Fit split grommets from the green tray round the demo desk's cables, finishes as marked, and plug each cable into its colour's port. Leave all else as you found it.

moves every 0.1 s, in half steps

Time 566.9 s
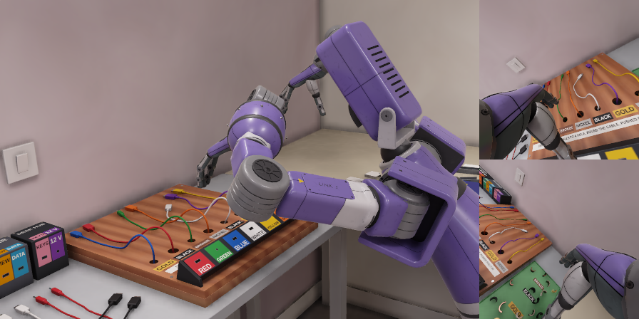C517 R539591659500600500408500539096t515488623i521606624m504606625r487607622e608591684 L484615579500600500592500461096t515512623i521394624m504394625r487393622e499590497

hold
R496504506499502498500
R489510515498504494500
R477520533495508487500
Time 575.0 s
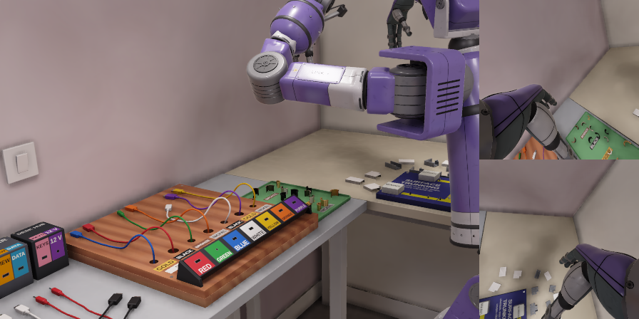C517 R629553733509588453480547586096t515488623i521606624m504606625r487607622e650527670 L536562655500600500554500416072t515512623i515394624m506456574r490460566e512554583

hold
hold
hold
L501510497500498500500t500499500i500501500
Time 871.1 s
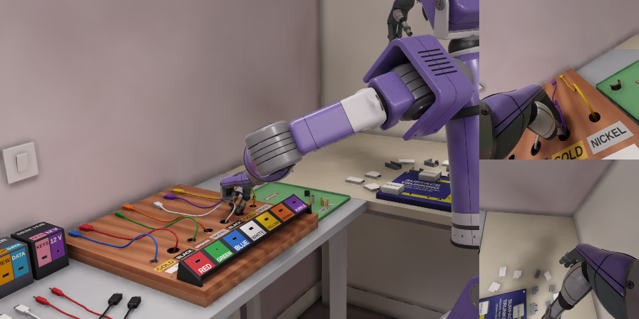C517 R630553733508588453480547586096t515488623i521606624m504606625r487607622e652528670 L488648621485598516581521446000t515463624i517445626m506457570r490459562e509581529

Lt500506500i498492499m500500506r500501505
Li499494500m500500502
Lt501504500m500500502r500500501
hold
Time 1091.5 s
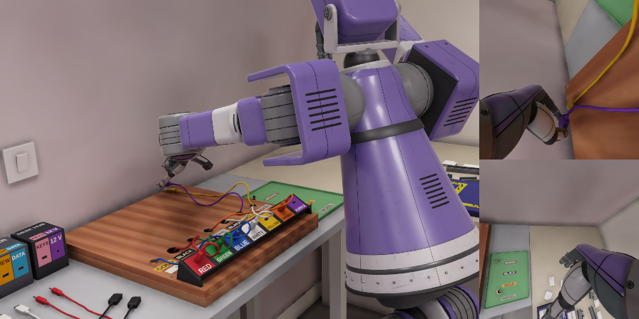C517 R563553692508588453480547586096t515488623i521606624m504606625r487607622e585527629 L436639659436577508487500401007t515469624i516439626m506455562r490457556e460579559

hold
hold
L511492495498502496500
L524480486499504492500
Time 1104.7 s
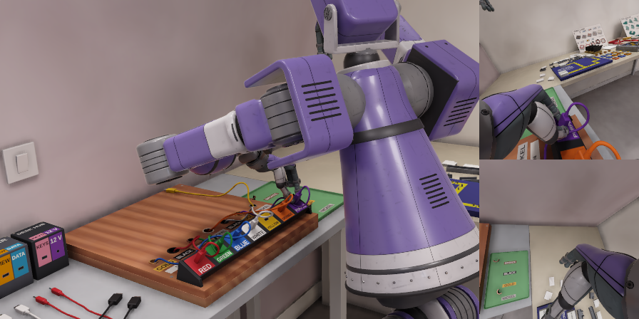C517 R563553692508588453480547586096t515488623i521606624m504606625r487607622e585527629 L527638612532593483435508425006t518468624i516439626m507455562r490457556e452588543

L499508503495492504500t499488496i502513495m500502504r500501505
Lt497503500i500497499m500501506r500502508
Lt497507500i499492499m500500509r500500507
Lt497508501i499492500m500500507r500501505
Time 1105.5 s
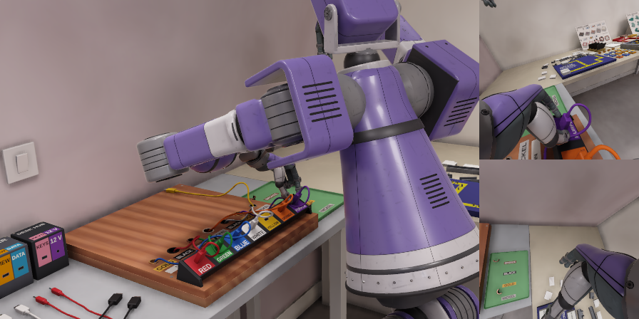C517 R563553692508588453480547586096t515488623i521606624m504606625r487607622e585527629 L526638612531593482437506422018t516476624i515430625m507457574r490460566e451587544

L486460508t495505500
L488464507t499500500
L493474505t502496500
L496488502
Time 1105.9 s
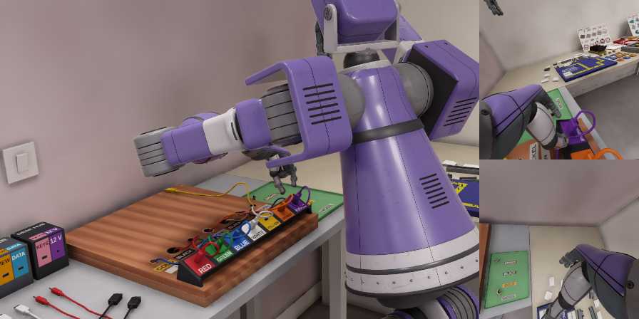C517 R563553692508588453480547586096t515488623i521606624m504606625r487607622e585527629 L524631614531594482437506422020t513479624i515430625m507457574r490460566e450584544

Lt502497500
hold
hold
L495490504t500499500i500501500
L489476509502498504500t501493499i501507499m500500499r500500499
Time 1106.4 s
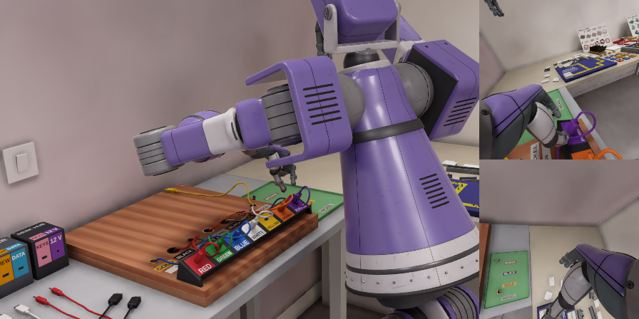C517 R563553692508588453480547586096t515488623i521606624m504606625r487607622e585527629 L523630614531593482437506422017t515476624i515431625m507457574r490460566e450583544

L476454516506498508500t500498500i500501500m499500500r499500500
L462438524509498511500t501493499i501507499m500500499r500500499
L440440538513494521500t500502501i500498501m500500501r500500501e488448503
L419454551519492529500e488448503
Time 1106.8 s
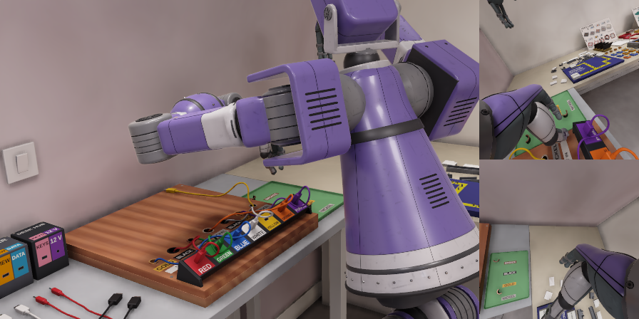C517 R563553692508588453480547586096t515488623i521606624m504606625r487607622e585527629 L514618620522597489439505421009t515471624i516436625m506457573r490460565e448575545

L408478560523492534500e494462502
L401502565524490538500i499499500e497478503
L398508568525488539500e500484506
L399514565523488540500e505490511
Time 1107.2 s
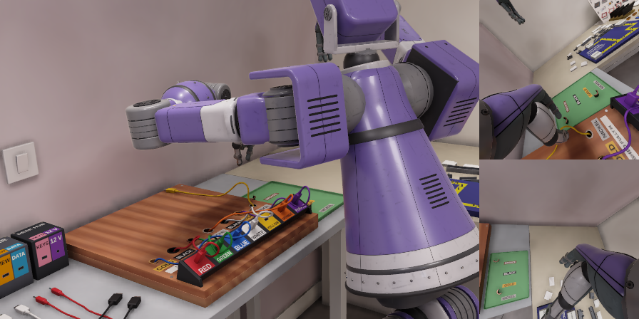C517 R563553692508588453480547586096t515488623i521606624m504606625r487607622e585527629 L492617634495600507444503417014t515474625i515433626m506457574r490460566e447569545

L398512568523490540500e508492514
L398516568521490541500
L405526563517490536500
L412536560516490533500
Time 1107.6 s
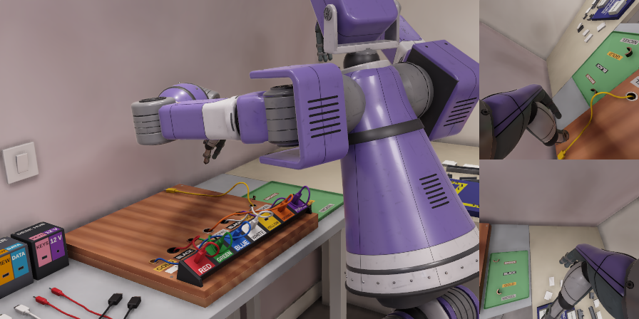C517 R563553692508588453480547586096t515488623i521606624m504606625r487607622e585527629 L470620649467592520450501413014t515474625i515432626m506457574r490460566e450569549

L420546552513492527500
L427550549511494521500
L432556545509496518500
L438558543509496516500
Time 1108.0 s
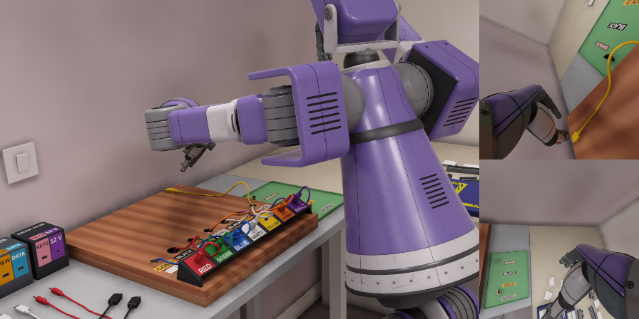C517 R563553692508588453480547586096t515488623i521606624m504606625r487607622e585527629 L453629660451584525454500411014t515474625i515432626m506457574r490460566e455574555

L442556539509496516500
L452548535505498513500
L465536525504498509500
L480522515
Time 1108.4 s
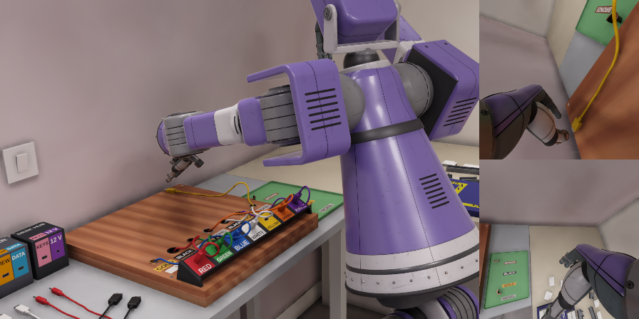C517 R563553692508588453480547586096t515488623i521606624m504606625r487607622e585527629 L441639668443578527457499410014t515474625i515432626m506457574r490460566e464580563

L490512508503500503500
hold
hold
hold
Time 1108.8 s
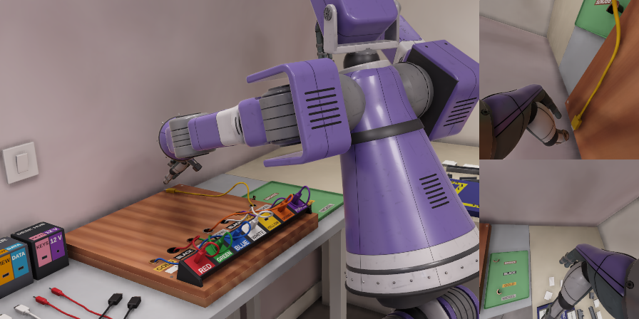C517 R563553692508588453480547586096t515488623i521606624m504606625r487607622e585527629 L440640669442577528457500410014t515474625i515432626m506457574r490460566e466581564

L502506499
L502512499500498500500
L500524500500496500500
L500530500
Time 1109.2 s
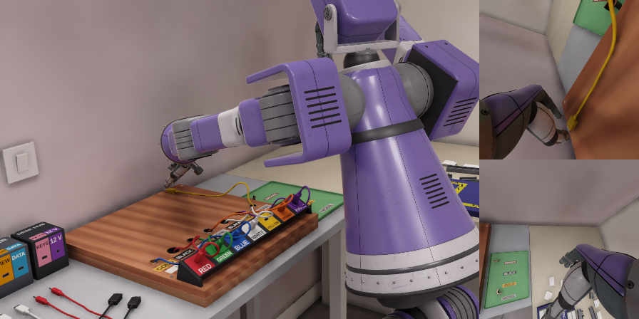C517 R563553692508588453480547586096t515488623i521606624m504606625r487607622e585527629 L440644669442577527458500409014t515474625i515432626m506457574r490460566e468583565

L500530500500498500500
L500526500
L500516500
L500510500
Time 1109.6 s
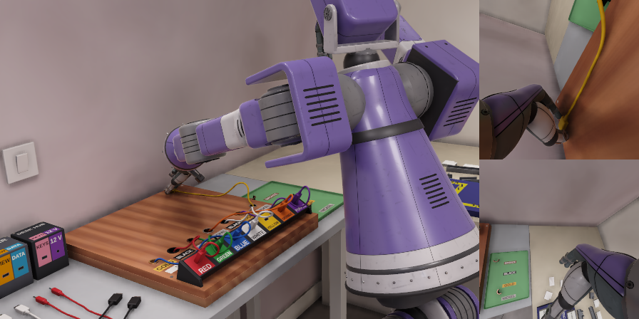C517 R563553692508588453480547586096t515488623i521606624m504606625r487607622e585527629 L440648669441577527459500409014t515474625i515432626m506457574r490460566e472586567

hold
hold
hold
L500502500t500493500i500506500
hold
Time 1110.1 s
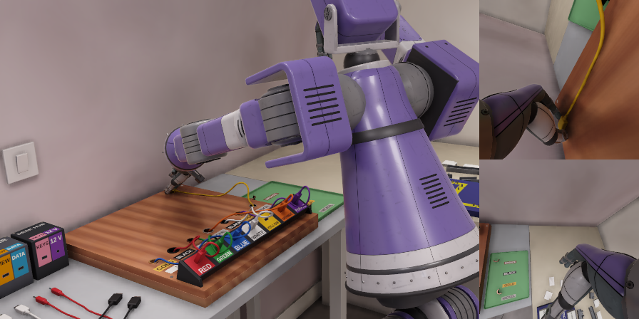C517 R563553692508588453480547586096t515488623i521606624m504606625r487607622e585527629 L440649669441576527459500409010t514471625i515434626m506457574r490460566e472586567

Lt501493500i501507500
Lt501494499i501508499
Lt501499499i501506499
Lt501488496i502513496m500500499r500500498
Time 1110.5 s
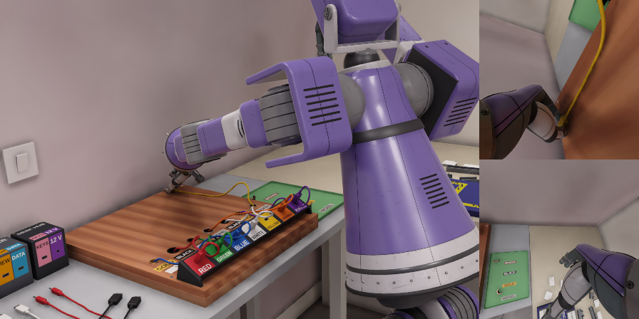C517 R563553692508588453480547586096t515488623i521606624m504606625r487607622e585527629 L440649669441576527459500409005t515467625i515438626m506457574r490460566e472586567

Lt502477492i504523491m500500497r500500497
Lt504469487i506530486r500500497
Lt504471487m500500497r500500497
Lt504471487i506530486m500500497r500500497
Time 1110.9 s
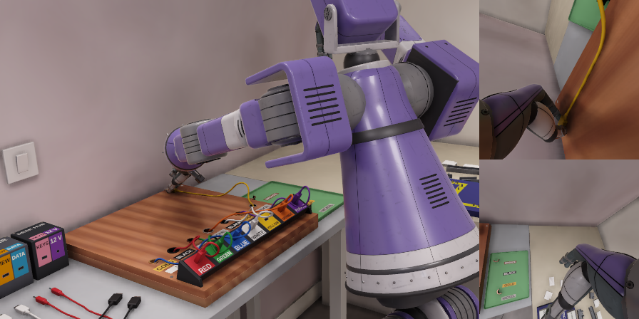C517 R563553692508588453480547586096t515488623i521606624m504606625r487607622e585527629 L440649669441576527459500409002t515465624i515438626m507456571r490460562e472586567

Lm500500497r500500497
Lm500500497r500500497
L501498497
L503490497m500500497r500499497
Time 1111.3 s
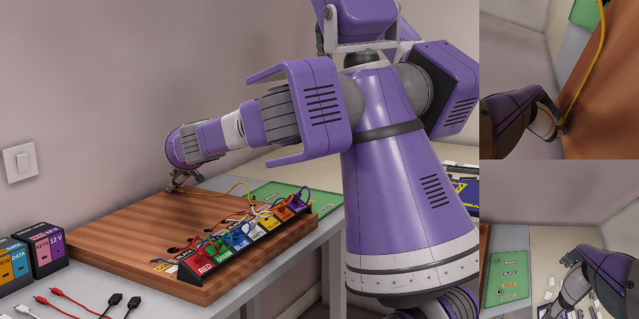C517 R563553692508588453480547586096t515488623i521606624m504606625r487607622e585527629 L441648669441577527459500409003t515465624i515438626m507456567r490460559e472586566

L505474496t503475489i505527488m500500497e473478487
L510458494t502483494i503520493m500500497r500499498e463468483
L510456492t502487496i503516495m500500497r500499498
L508470492m500499498r500499499
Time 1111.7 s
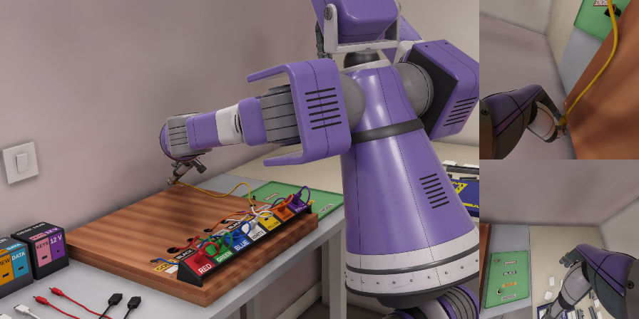C517 R563553691508588453480547586096t515488623i521606624m504606625r487607622e585527629 L442640667441576527459500409004t515466624i516438626m507456563r490458556e465581563

L505482496r500499499
Li502515495
L500498500
hold
hold
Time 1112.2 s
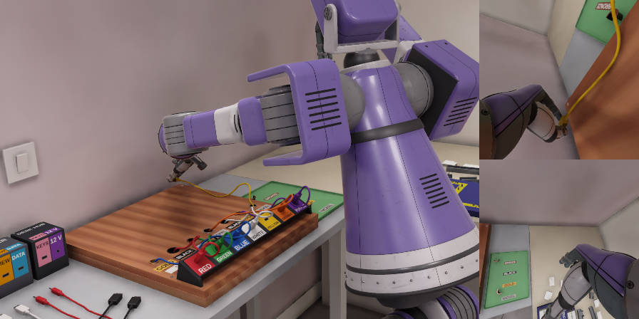C517 R563553692508588453480547586096t515488623i521606624m504606625r487607622e585527629 L443639667441576527459500409004t515466624i517439626m507455563r490457555e463579562

hold
L509490490498500496500
L519478477497500493500
L536456457494502485500
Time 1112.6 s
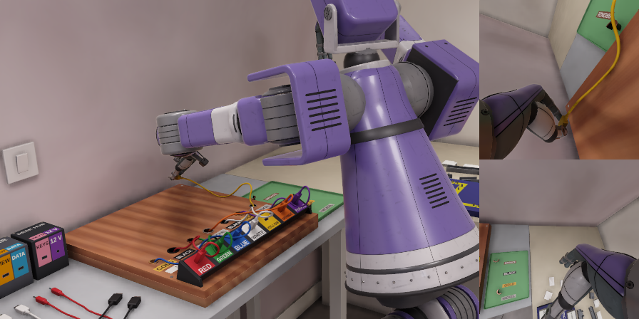C517 R563553692508588453480547586096t515488623i521606624m504606625r487607622e585527629 L446636663444579525459500409004t515466624i517439626m507455563r490457555e460578559

L552440437491504478500t503484495i502516494
L565430421489506472500t503481493i502519492e441454436
L570434413485506469500t503478492i503522491e450456436
L578442405484506466500t503475490i504524490e457466438
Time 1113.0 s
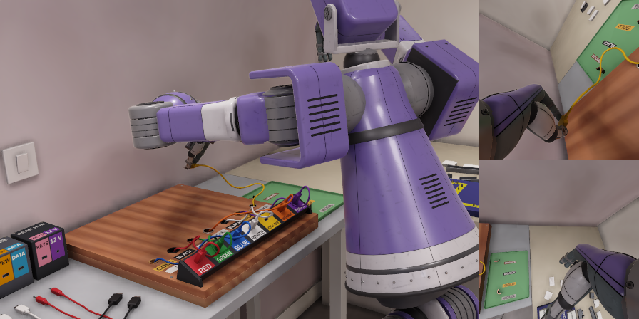C517 R563553692508588453480547586096t515488623i521606624m504606625r487607622e585527629 L460622646462590520455501411004t515466624i516439626m507455563r490457555e448570546

L582456401482506462500t504472488i505526488e465478436
L584472400481506460500t504470487i505529487e471488441
L582480401481506460500e477494445
L584488398479506459500e482500445
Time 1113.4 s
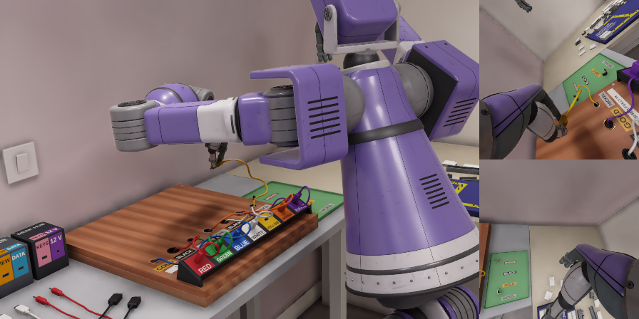C517 R563553692508588453480548586096t515488623i521606624m504606625r487607622e585527629 L479616624489599509452503412003t515466624i516439626m507455563r490457555e441567533

L585484398479506459500e484502446
L585486398479506459500e487506447
L584490398479506459500e489510448
L584494400480506461500e493510451
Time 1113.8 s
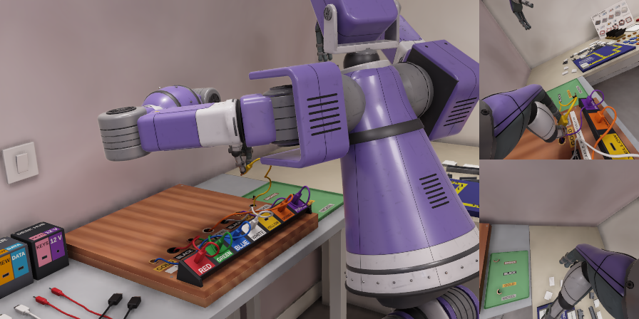C517 R563553692508588453480547586096t515488623i521606624m504606625r487607622e585527629 L498613601518598494449505414003t515466624i516439626m507455563r490457555e438567521

L578508407482504466500
L567532422486502477500
L554554437493502488500
L533566458496502495500t504474489i505526488
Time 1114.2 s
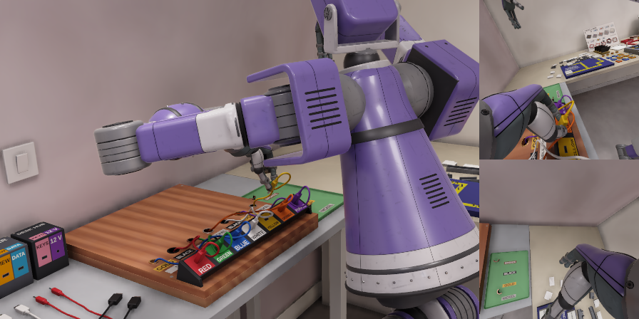C517 R563553692508588453480547586096t515488623i521606624m504606625r487607622e585527629 L511621585531594487448505414003t515466624i516439626m507455563r490457555e438572513

L513570475t503476491i504524490
L494562492499500498500t502485495i503516495m500499499r500499500
L482550503t502486495i502514495
L480532504i500515495
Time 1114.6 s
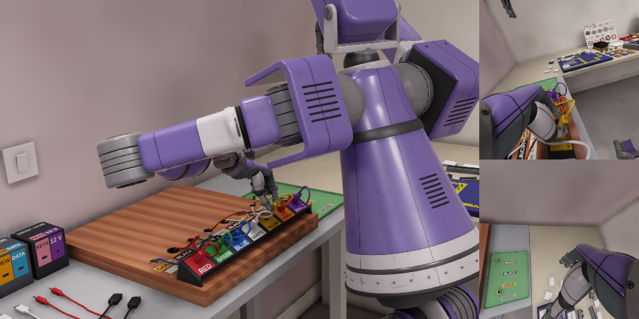C517 R563553692508588453480547586096t515488623i521606624m504606625r487607622e585527629 L510633584532594486448505414005t515466624i517439626m507454562r490456555e439578510

L487516501t502486496
hold
hold
L500500500
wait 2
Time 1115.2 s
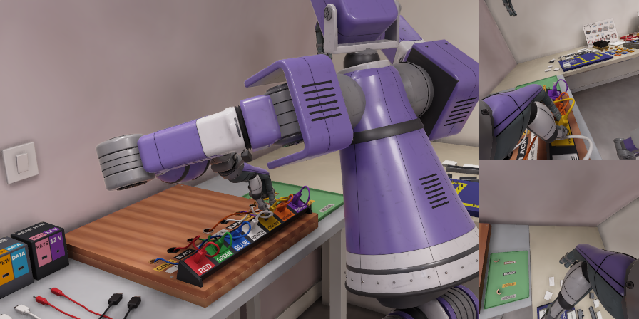C517 R563553692508588453480547586096t515488623i521606624m504606625r487607622e585527629 L509635584532594486448505414005t515466625i516439626m507454562r490456555e439578510

L499504503497510503500e499492518
L498506505494518507500
L497508508496514506500
L495510504
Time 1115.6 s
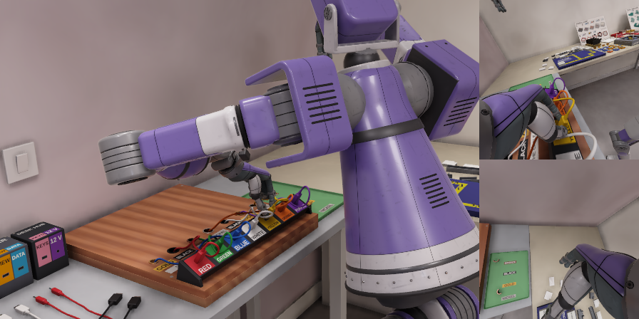C517 R563553692508588453480547586096t515488623i521606624m504606625r487607622e585527629 L508636584527594481441501419005t515466625i516439626m507454562r490456555e439578514

L494510500503504497500
L494510500505508496500
L493512503505506496500t501482494i502518494m500501501
L493514503506504498500t501479492i503521492
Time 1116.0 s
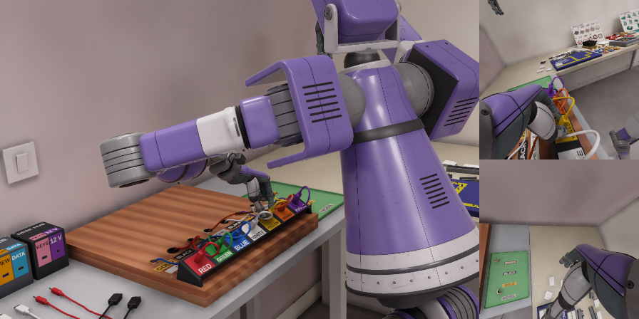C517 R563553691508588453480547586096t515488623i521606624m504606625r487607622e585527629 L507637585529594482438504422005t517466625i516439626m507455562r490456555e439579514

L491516504506504498500t501476491i504524490
L493512503503504497500t502474489i505526488
Lt501471488i505529487
L500500500t501470487i506530486
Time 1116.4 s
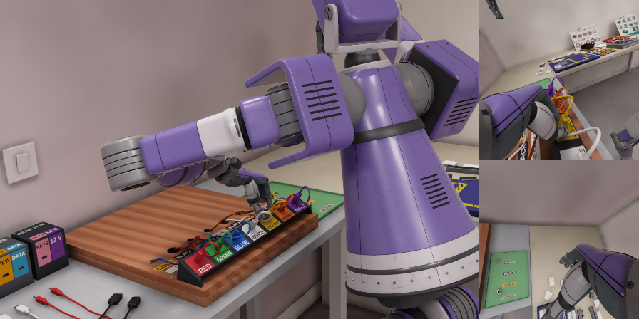C517 R564553691508588453480547586096t515488623i521606624m504606625r487607622e585527629 L507638585531594484436508424003t518465624i515439626m507455563r490456555e439580513

hold
hold
hold
hold
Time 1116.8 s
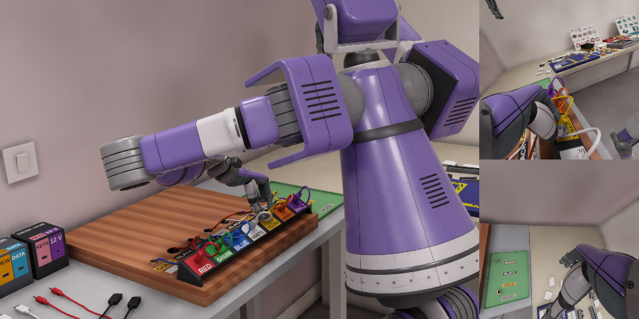C517 R563553691508588453480547586096t515488623i521606624m504606625r487607622e585527629 L507638585530594484436507424003t517466625i515439626m507455563r490456555e439580513

hold
L497506499
L496508500
hold
hold
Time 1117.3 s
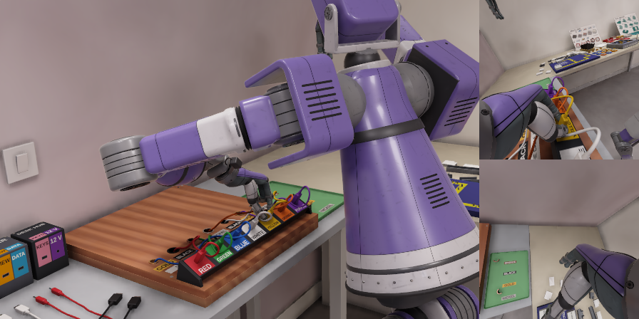C517 R563553691508588453480547586096t515488623i521606624m504606625r487607622e585527629 L507638585531594484436508424003t517465624i515439626m507455563r490456555e439580513

hold
L498504501497496503500t501473489i505527488m500500501r500501501
L500502500495492504500t499487495i502514495m500501505r500502504
L500502500497492503500t498503499i500499499m499501510r500502506
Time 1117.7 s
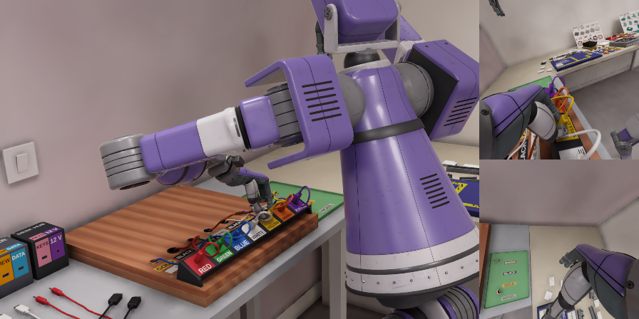C517 R563553692508588453480547586096t515488623i521606624m504606625r487607622e585527629 L507638585530594483438505421004t517466624i515439626m507456566r490458558e439580513

Lt498508500i499493500m499500506r500503507
Lt498509500i499493500m500500503r500502507
Lt498508500i499494500m500500502
L499492503t499506500i500498500m500500503
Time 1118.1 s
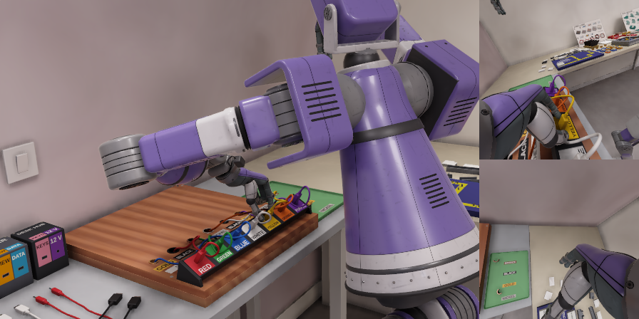C517 R563553692508588453480547586096t515488623i521606624m504606625r487607622e585527629 L507638585529594483439505421016t515475624i515431625m506457572r490460566e439579513

L495482504r500499501
L492468506t500500501i500501500m500500502
L487460505t500498500m500500501
L490464506t501497500
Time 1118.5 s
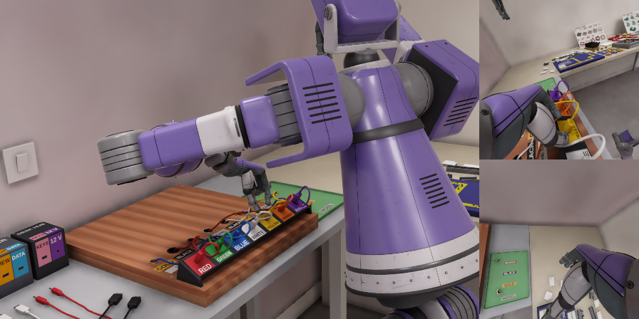C517 R563553692508588453480547586096t515488623i521606624m504606625r487607622e585527629 L504631586529594483439505421017t515476624i515432625m506457574r490460566e439577513

L493474505
L496488502
hold
hold
hold
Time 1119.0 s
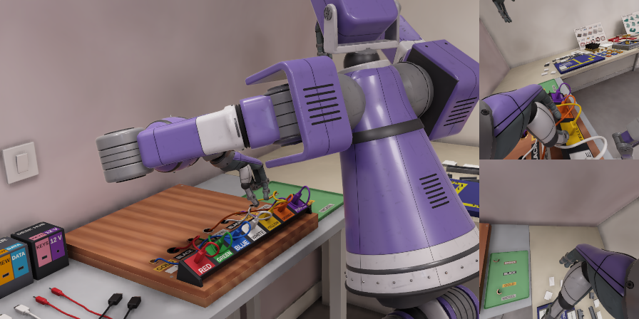C517 R563553692508588453480547586096t515488623i521606624m504606625r487607622e585527629 L504629587529594483439505421015t515474624i515432625m506457574r490460566e438576513

L500492500t500506500i500494500
L501480502t500512500i500489500
L499462503t500515500i500485500
L495448504499500503500i500490500
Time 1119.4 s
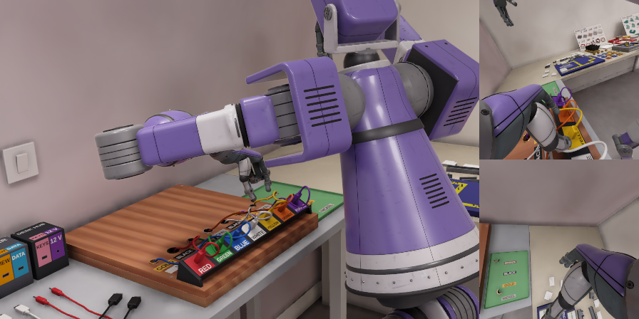C517 R563553692508588453480547586096t515488623i521606624m504606625r487607622e585527629 L504623587529594483439504421035t515487624i515418626m506457574r490460566e438574513

L482440514502502506500e494466507
L469438526504502509500
L456450535505500511500
L448458541508500514500
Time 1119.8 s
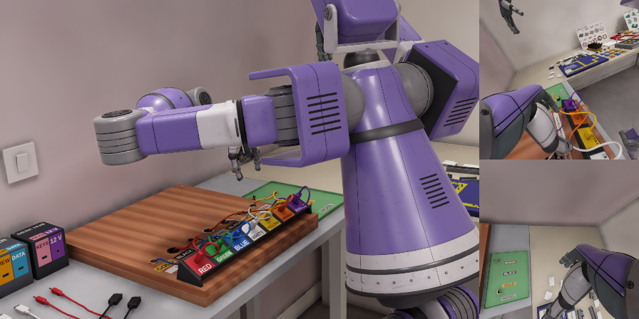C517 R563553692508588453480547586096t515488623i521606624m504606625r487607622e585527629 L496611593522597486439503421039t515491624i515416625m506457574r490460566e437568515

L444462543508502514500
L446464542507502517500
L451468538506500515500
L459472532507500512500
